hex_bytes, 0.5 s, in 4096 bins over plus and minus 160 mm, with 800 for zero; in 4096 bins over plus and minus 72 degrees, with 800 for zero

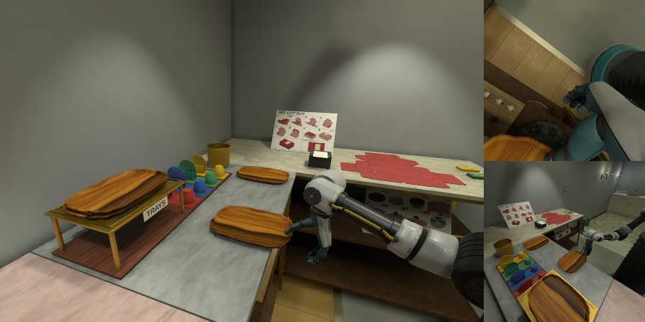R 186 460 570, -63 74 25, 69 67 -27, 85, tips 15 -3 124, 21 96 125, 4 96 125, -12 96 122, -28 97 106. Base. Camera 445, 1 32 95, 100 -2 0

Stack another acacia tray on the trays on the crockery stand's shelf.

8018067FC80080080025A80081180A800800800800800800800800800800800800800800800
